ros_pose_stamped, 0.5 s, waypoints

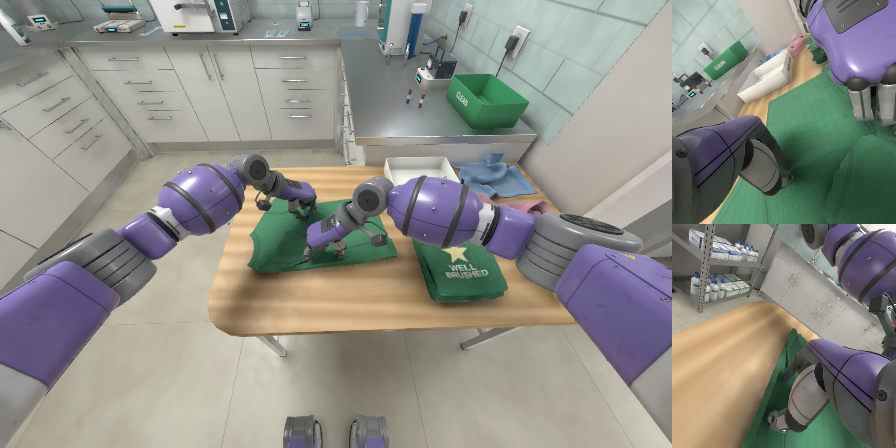R 446 28 818, 0 0 -100, -9 100 0, 31, tips 15 15 124, 15 79 125, 6 44 74, -10 40 66. L 587 90 815, 0 0 -100, -45 89 0, 0, tips 16 -37 123, 16 -55 124, 7 -43 68, -10 -40 60. Base. Head 0 52. Camera 157 0 1319, 62 0 -78, 0 -100 0
right_pose: {position: {x: 0.4458, y: 0.0278, z: 0.8176}, orientation: {x: -0.044, y: 0.999, z: 0.001, w: 0.001}}
right_gripper: {position: 0.0313}
right_thumb: {thumb_x: 0.0147, thumb_y: 0.0149, thumb_z: 0.1238}
right_index: {index_x: 0.0149, index_y: 0.0785, index_z: 0.1246}
right_middle: {middle_x: 0.0059, middle_y: 0.0439, middle_z: 0.0740}
right_ring: {ring_x: -0.0098, ring_y: 0.0404, ring_z: 0.0658}
left_pose: {position: {x: 0.5865, y: 0.0899, z: 0.8148}, orientation: {x: -0.232, y: 0.973, z: -0.001, w: 0.002}}
left_gripper: {position: 0.0000}
left_thumb: {thumb_x: 0.0155, thumb_y: -0.0370, thumb_z: 0.1228}
left_index: {index_x: 0.0165, index_y: -0.0552, index_z: 0.1241}
left_middle: {middle_x: 0.0066, middle_y: -0.0435, middle_z: 0.0679}
left_ring: {ring_x: -0.0098, ring_y: -0.0402, ring_z: 0.0598}
base: {forward: 0.0000, left: 0.0000, turn_left: 0.000}
head: {pan: -0.002, tilt: 0.902}

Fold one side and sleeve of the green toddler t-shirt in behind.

right_pose: {position: {x: 0.4371, y: 0.0271, z: 0.8162}, orientation: {x: -0.043, y: 0.999, z: 0.001, w: 0.001}}
right_thumb: {thumb_x: 0.0157, thumb_y: 0.0149, thumb_z: 0.1248}
right_index: {index_x: 0.0149, index_y: 0.0786, index_z: 0.1256}
right_middle: {middle_x: 0.0058, middle_y: 0.0438, middle_z: 0.0738}
right_ring: {ring_x: -0.0098, ring_y: 0.0404, ring_z: 0.0659}
left_pose: {position: {x: 0.5861, y: 0.0904, z: 0.8126}, orientation: {x: -0.232, y: 0.973, z: 0.000, w: 0.002}}
left_gripper: {position: 0.0011}
left_thumb: {thumb_x: 0.0156, thumb_y: -0.0354, thumb_z: 0.1235}
left_index: {index_x: 0.0156, index_y: -0.0584, index_z: 0.1251}
left_middle: {middle_x: 0.0066, middle_y: -0.0435, middle_z: 0.0710}
left_ring: {ring_x: -0.0098, ring_y: -0.0405, ring_z: 0.0628}
base: {forward: 0.0000, left: 0.0001, turn_left: 0.000}
